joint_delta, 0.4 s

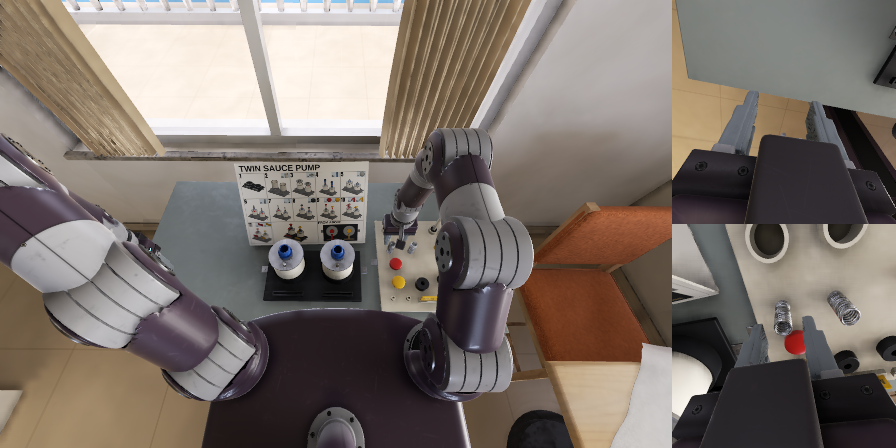R joints 0 41 33 90 -1 16 0, 434 -191 80, 0 0 -100, 0 -100 0, 40. L joints 53 26 15 113 0 27 -51, 274 466 214, -1 -1 -100, 2 -100 1, 54. Torso joints 810. Base. Head 0 58. Camera 11 1 863, 53 0 -85, 0 -100 0

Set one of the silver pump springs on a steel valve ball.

R499542508473499477502500 L500500500500500500499500 B500500500
